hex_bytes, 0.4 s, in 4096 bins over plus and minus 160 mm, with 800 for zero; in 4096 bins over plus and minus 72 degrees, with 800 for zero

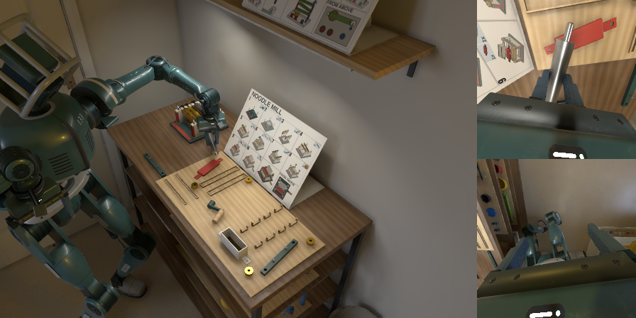R -480 740 602, -1 100 0, -62 0 -78, 110. L -112 959 1219, -1 100 0, -96 -1 -27, 27. Base. Camera 1854, 0 65 76, 100 0 0

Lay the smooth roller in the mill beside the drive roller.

80080080080080080000049D771685768809770FF87FD803801
